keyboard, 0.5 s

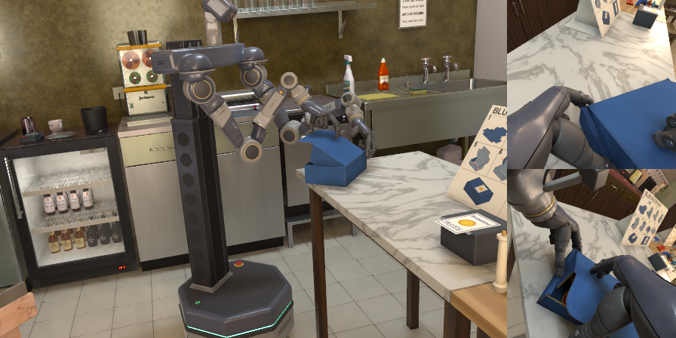R 238 374 1696, 5 100 -4, 85 -6 -52, 95, tips 15 -8 124, 24 101 125, 6 102 125, -10 40 66, -21 39 60. L 354 447 1685, -51 75 -43, -77 -17 62, 96, tips 19 11 123, 24 -102 125, 6 -101 126, -10 -41 66, -21 -39 59. Base. Camera 1335, -2 28 96, 100 8 0

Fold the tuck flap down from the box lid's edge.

R> d22 f13 s13 k6 l9 x10 thumb 0 1 0 L> s1 x15 thumb -2 -3 0
